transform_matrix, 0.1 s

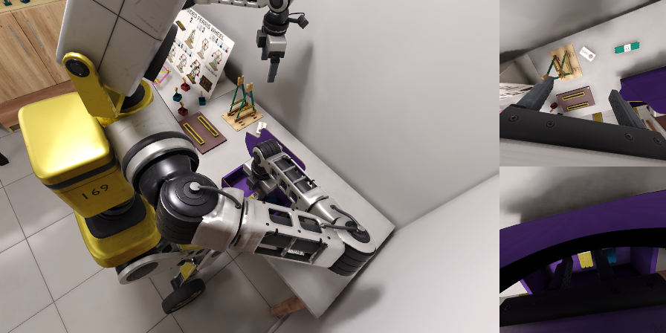R 307 -129 51, 0 -1 -100, 14 -99 1, 35. L 483 123 296, 4 4 -100, -41 -91 -5, 93. Base. Camera 3 -394 783, 38 40 -83, 83 -55 11
right matrix: 0.990 0.139 0.000 0.307 0.139 -0.990 -0.006 -0.129 -0.001 0.006 -1.000 0.051; gripper: 0.035
left matrix: 0.910 -0.413 0.041 0.483 -0.415 -0.909 0.036 0.123 0.023 -0.050 -0.999 0.296; gripper: 0.093
base: 0.000 0.000 0.000

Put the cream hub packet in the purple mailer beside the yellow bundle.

right matrix: 0.988 0.152 -0.001 0.307 0.152 -0.988 -0.002 -0.130 -0.002 0.002 -1.000 0.095; gripper: 0.039
left matrix: 0.981 -0.182 0.073 0.491 -0.186 -0.981 0.055 0.106 0.062 -0.068 -0.996 0.271; gripper: 0.087
